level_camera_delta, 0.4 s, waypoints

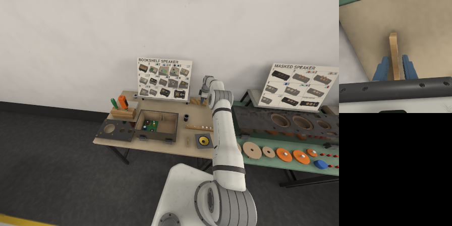R 300 748 739, 0 100 1, -26 1 -97, 28. Base. Head 21 51. Camera 806, 0 78 62, 100 0 0

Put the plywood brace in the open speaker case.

R500500500500500500472
